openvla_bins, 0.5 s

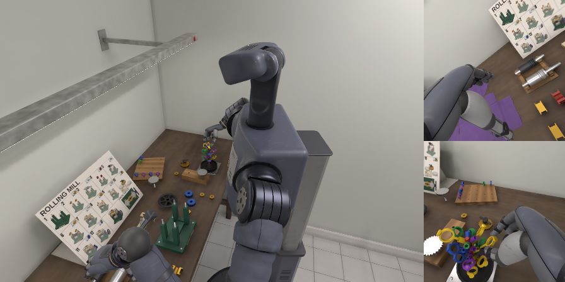R -20 17 1493, -23 97 1, -95 -23 24, 9, tips 15 29 124, 16 63 125, 6 45 66, -10 42 59, -22 41 53. L -270 367 699, -1 84 55, 96 17 -24, 96, tips 15 12 123, 21 -106 124, 4 -106 125, -13 -107 122, -28 -104 102. Base. Camera 981, 1 -84 -55

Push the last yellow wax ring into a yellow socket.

129 140 126 127 128 127 0 128 128 128 128 128 128 128 128 128 128 128 128 128 128 128 128 128 128 128 128 128 255 128 128 128 128 128 128 128 128 128 128 128 128 128 128 128 128 128 128
